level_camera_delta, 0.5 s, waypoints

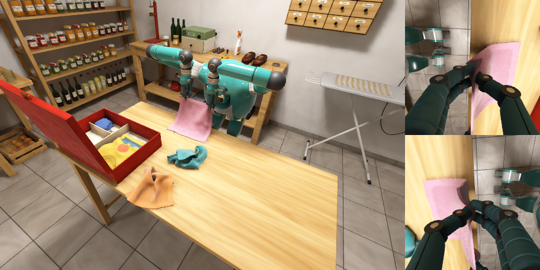R -70 552 1041, 0 100 1, 51 -1 86, 0, tips 0 -7 146, 12 4 146, -12 4 147. L 78 558 953, 0 100 1, -51 1 -86, 0, tips 0 7 146, 12 -3 148, -12 -4 147. Base. Camera 714, 3 63 78, 100 -5 0

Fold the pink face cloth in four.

R507496513500500500501t500528483i500481490m500477487 L508496513500500500500t500472483i500524486m500521488 B500500500
